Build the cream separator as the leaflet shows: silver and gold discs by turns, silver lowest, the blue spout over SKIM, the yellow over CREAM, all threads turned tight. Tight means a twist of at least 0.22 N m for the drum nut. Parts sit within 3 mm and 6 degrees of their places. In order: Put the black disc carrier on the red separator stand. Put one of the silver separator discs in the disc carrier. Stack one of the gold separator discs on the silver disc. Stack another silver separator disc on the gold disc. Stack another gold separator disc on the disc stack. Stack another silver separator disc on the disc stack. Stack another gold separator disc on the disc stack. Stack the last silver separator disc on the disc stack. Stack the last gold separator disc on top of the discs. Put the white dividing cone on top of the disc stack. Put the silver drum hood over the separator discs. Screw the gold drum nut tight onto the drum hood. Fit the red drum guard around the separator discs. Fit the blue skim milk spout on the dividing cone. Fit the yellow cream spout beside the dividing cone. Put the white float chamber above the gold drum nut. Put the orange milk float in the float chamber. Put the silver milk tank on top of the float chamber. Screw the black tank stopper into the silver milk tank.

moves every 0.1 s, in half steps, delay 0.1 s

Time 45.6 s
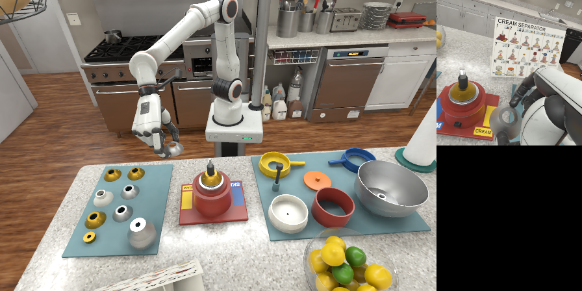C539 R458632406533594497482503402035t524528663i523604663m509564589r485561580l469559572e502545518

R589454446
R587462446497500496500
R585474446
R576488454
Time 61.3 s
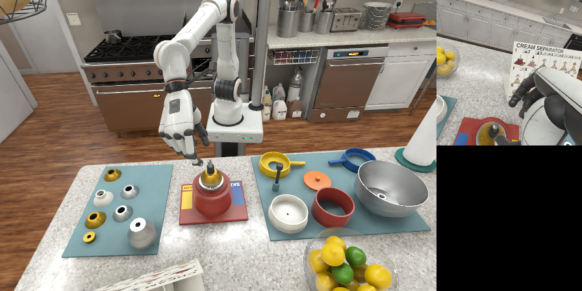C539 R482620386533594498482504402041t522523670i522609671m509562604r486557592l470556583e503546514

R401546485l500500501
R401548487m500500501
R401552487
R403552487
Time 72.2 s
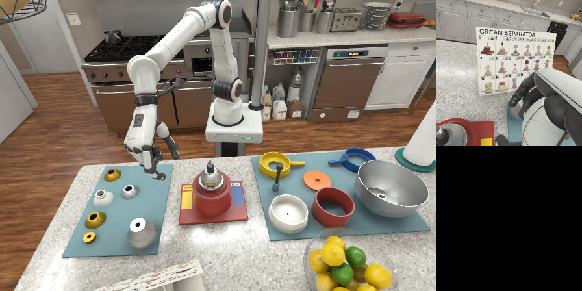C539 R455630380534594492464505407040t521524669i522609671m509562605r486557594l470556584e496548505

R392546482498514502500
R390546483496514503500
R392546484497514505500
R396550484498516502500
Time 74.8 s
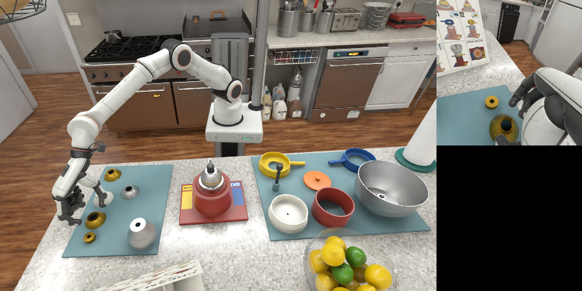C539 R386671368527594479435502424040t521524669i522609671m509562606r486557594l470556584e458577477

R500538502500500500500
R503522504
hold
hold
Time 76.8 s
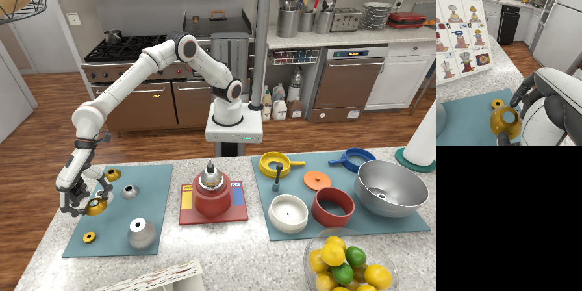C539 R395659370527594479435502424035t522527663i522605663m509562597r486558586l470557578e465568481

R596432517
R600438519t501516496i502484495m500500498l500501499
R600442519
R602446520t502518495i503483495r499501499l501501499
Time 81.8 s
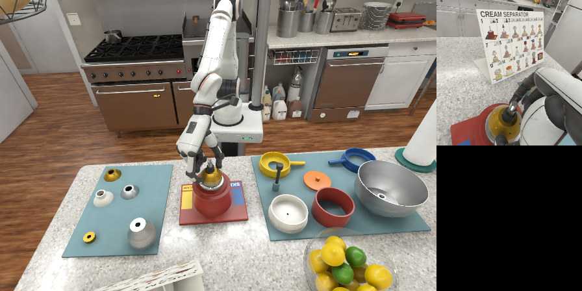C539 R489643387530594482435506424042t523524669i522609670m509564590r486561580l469559573e506545522

R500456502t499501500
R500428500t499499500m500499503r500499502l500499502
R498412500t499499500m500499508r500498506l501498505
R498410502i500500499m500500508r500499505l501499504
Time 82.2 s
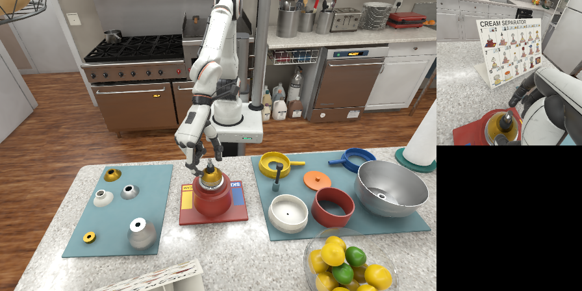C539 R489632387530594481435505424041t522524669i522609671m509563592r486560582l468558574e507545525

R494424503m500500508r500496506l501498507
R468462505m500499507r500497505
R438502508500498500500m500498506r500498504l501499505
R415530511r500500503
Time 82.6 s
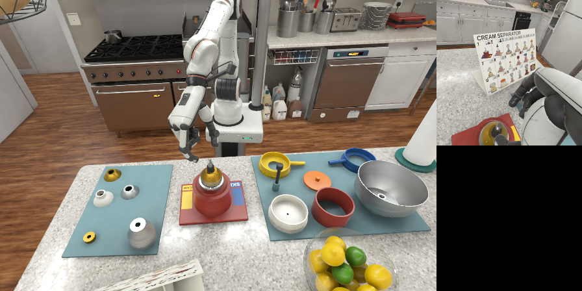C539 R484620388529594481435505424041t522524670i522609670m509562603r486556590l469556582e508545528

R403542515498500502500l501500502
R397548516r500501502
R399548516r500501502
R400552518
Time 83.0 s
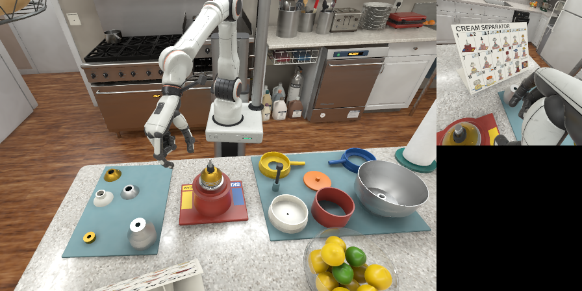C539 R460631391529594481436505423040t522524670i522609670m509561605r486557593l470556584e505545520

R401552517
R403554515
R403556515498502502500
R405558515
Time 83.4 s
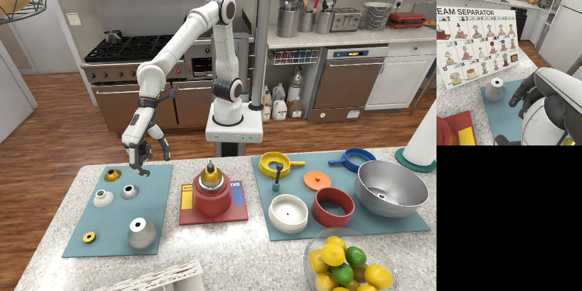C539 R438643394529594481436504423040t522524670i522609670m509561605r486557594l470556584e497546511

R405560517
R411562514499502504500
R415566513
R425566512
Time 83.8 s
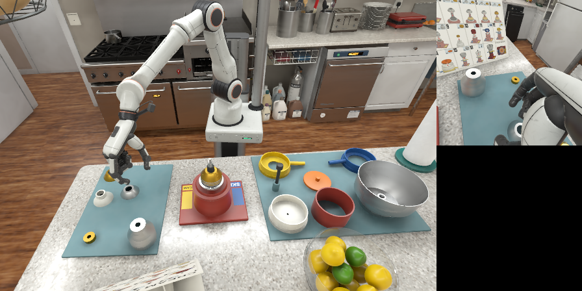C539 R418657397528594481436504423040t522524670i522609670m509561605r486557594l470556584e484551502

R437564512
R461552508
R482538503
R496518501
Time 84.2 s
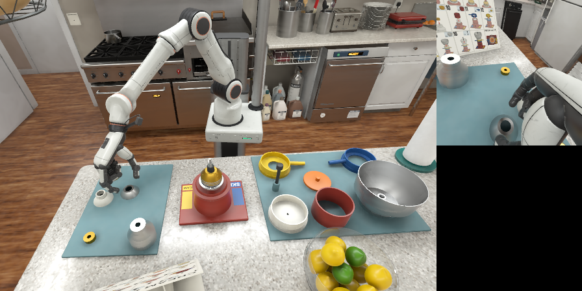C539 R408668399528594480436503423040t522524670i522609670m509561605r486557594l470556584e476555497

R500504502
R502498502
hold
hold
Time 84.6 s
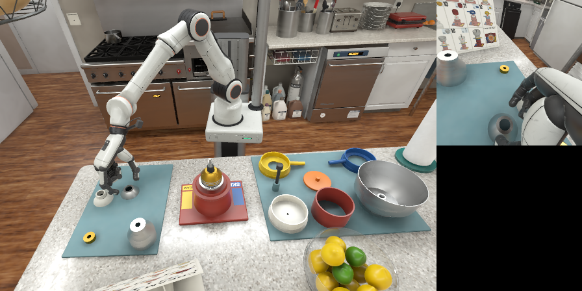C539 R408670399528594480435503424040t522524670i522609670m509561605r486557594l470556584e475555497

hold
R504496501
hold
hold
hold
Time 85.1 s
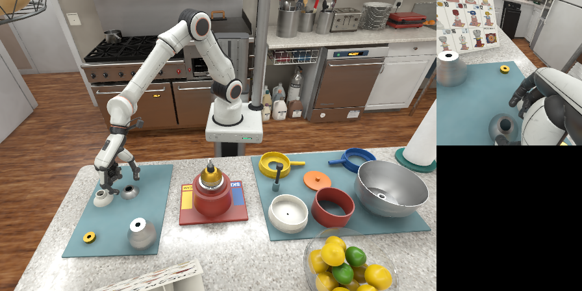C539 R408669398527594480435503424040t522524670i522609670m509561605r486557594l470556584e475555497

R500520502
R500540502
R500548502
R500540502
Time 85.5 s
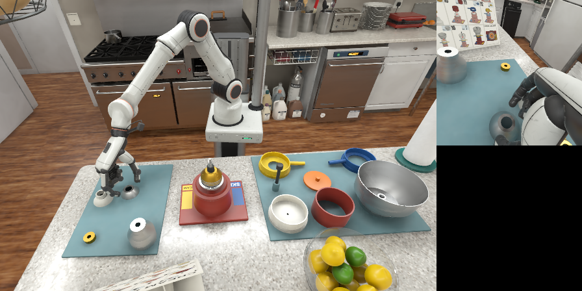C539 R408674398528594480435503424040t522524670i522609670m509561605r486557594l470556584e474556495

R502522502
hold
Rt499500500i499501501
Rt498500500
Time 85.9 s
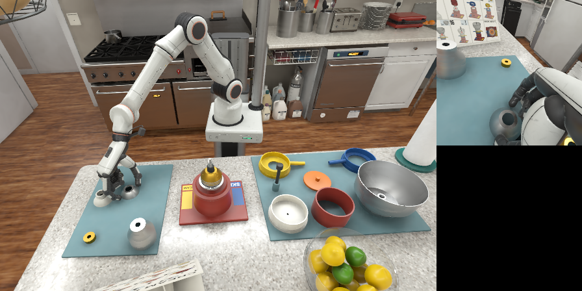C539 R408678398527594480435502424040t522524669i522608670m509561605r486557594l470556584e472558494

R505514503t498502496i499498495
R505518503t499505491i500496491
R502522502t500506491i501495491
R500520498t500505491i502496492
R502514500t498505500i500495501
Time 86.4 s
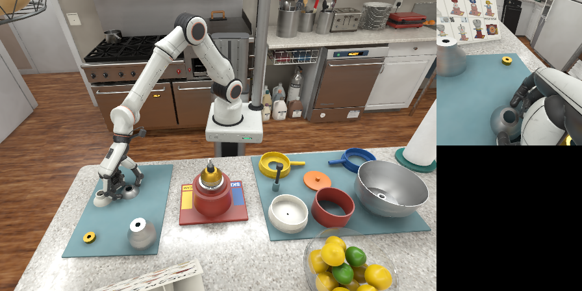C539 R408680399528594480435503424035t524528661i522606661m509561605r486557594l470556584e471558493

Rt498512500i501487500m500500497r500501497l500500497
R502508502t499521498i503479497m500499495r500500496l501500496
R505504503t499525495i503478494r500500496
R504492501t499525493i503477492m500500495r500500496l501501496
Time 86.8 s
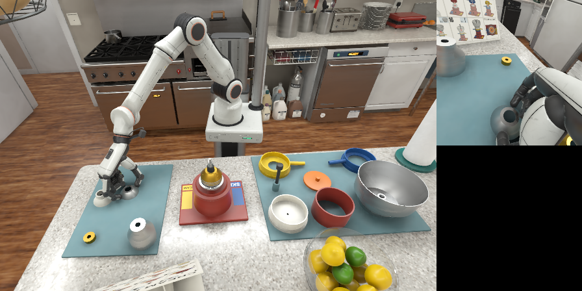C539 R408680398527594480435502424035t524527662i522605662m509561602r486557591l470556582e471558493

R504476501m500500495r500500496
R502460502m500500496r500501496l501501497
R504444501498498500500i504476491m500500496r500501496l500501497
R512434500500494500500m500500496r500501496l500501497
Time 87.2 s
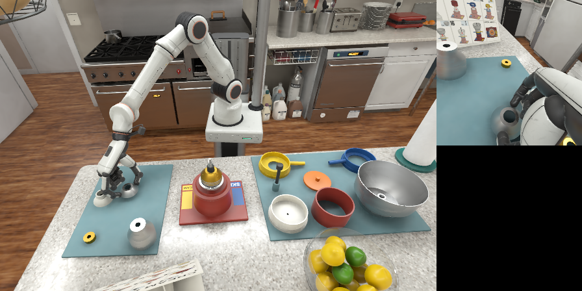C539 R408674399527594480435503424033t523528663i522605662m509561596r486557585l470557577e474556496

R526418496500492500500
R541408494500490500500m500501497r499501497l500501497
R558406493500488500500
R571410491502486500500
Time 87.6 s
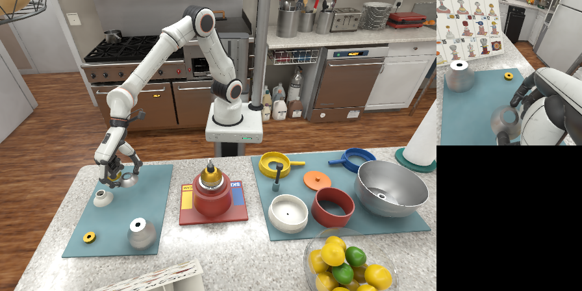C539 R413659398528594481439502421034t523528663i522605662m509561592r486558582l470558574e481552500

R581420487502484498500m500502498r500502499l500501499
R587426486500484498500
R591434488500484498500
R595438487502484498500i504477492r499502499
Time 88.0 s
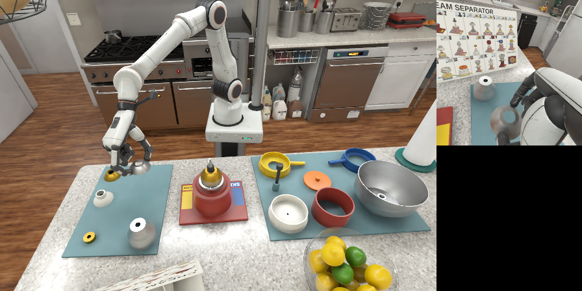C539 R430641395529594484448502415035t523528663i522605662m509564589r486560580l469560572e492548507

R599444485502484498500
R601450484502482498500
R603454486502482498500
R605458484500484498500
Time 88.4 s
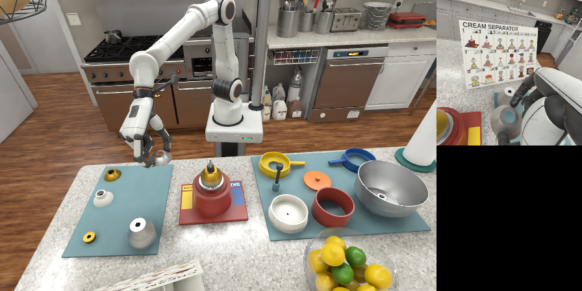C539 R454627391531594489460502408035t523528663i522605662m509564589r485561579l469560572e501546515

R607464483499482496500
R607472483499480496500
R599484485500482498500
R591494488500482498500
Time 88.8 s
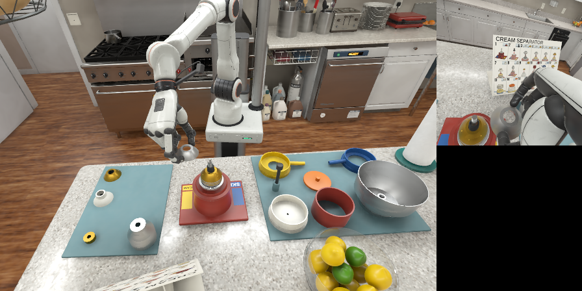C539 R475621388533594492471502404035t523528663i522605662m509564589r485561579l469560572e504545518

R564508492500484498500
R536518494500488498500
R514514498
hold
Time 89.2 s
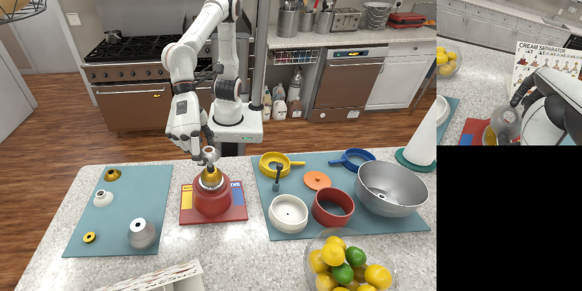C539 R489622386533594496482503402035t523528663i522605662m509564589r485561579l469560572e505545518

hold
R500498502500500498500
R500500502
R498512502502500498500
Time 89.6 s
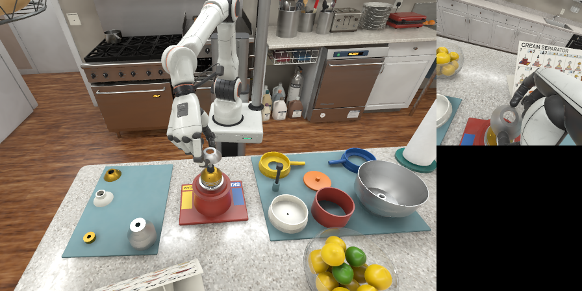C539 R490623386534594497482503402035t523528663i522605662m509564589r485561579l469560572e505545517

R497532505504500497500
R497552505504500497500
R498562502
R498556502
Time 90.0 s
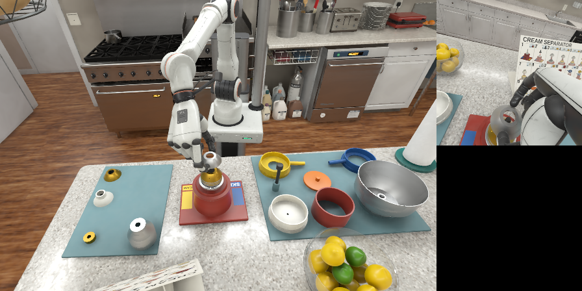C539 R489629387536593499482505402035t523528663i522605662m509564589r485561579l469560572e504545515

R500538502
R500528502
R500528502
R500520502t501524491
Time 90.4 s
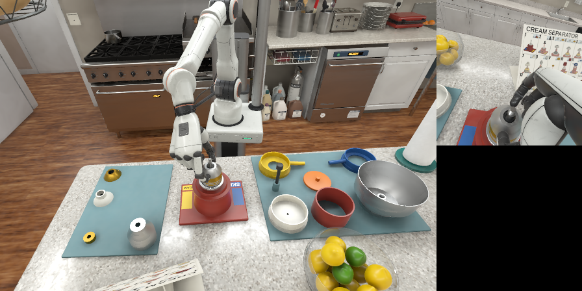C539 R489640387536593499482506402035t523528663i522605662m509564589r485561579l469560572e502546512

R500508502
hold
hold
hold
hold
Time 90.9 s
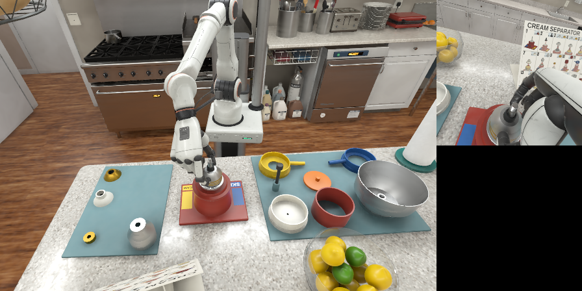C539 R489642387536593499482505402035t523528662i522605662m509564589r485561579l469560572e502546511

R498498502
R496500503
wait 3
Rt501512497i502488497
R500500502t499500500i500499500
R500502502t500499502i500501502
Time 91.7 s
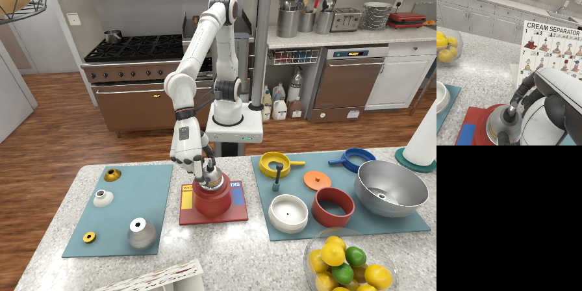C539 R489643387536593499482505402035t523528662i523605662m509564589r485561579l469560572e502546511

Rt499498504i499502504
Rt500498504i499503505
R500496502t500499505i500502505
R500480502t500499505i500502505
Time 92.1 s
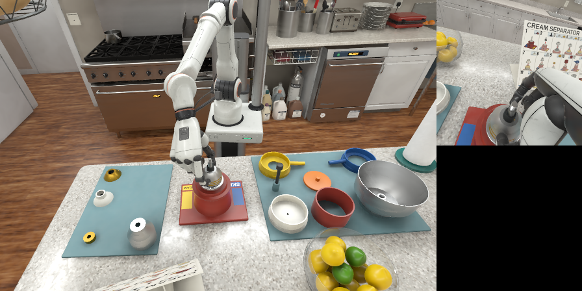C539 R489643387536593499482505402039t523525666i522608666m509564589r485561579l469560572e502546511

R500458502t499499503
R500432502t499500500m500499504r500499502l500499502
R498414502t499500499m500498509r501495505l501496504
R500412502i500499499m500497511r501499507l500498506
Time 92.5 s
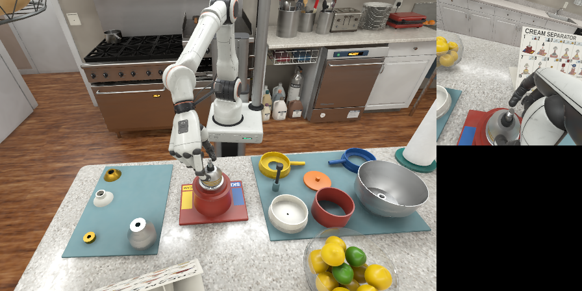C539 R489632387536593498482505402041t522525670i522610671m509563591r485560581l468559573e504545515

R494424503m500500509r501499505l501497505
R467462511t500499500m500501507l501499507
R437498522r499500503l501499506
R413522528500500500500r499500503l501501504
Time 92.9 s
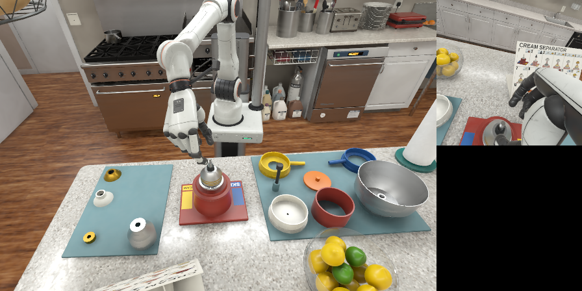C539 R486619388535594498482505402040t522524669i522609670m509562603r487558587l469555580e504545517

R402530532m500500501r499500503l501500502
R398536534r500500503
R398536534r500500503
R400538534
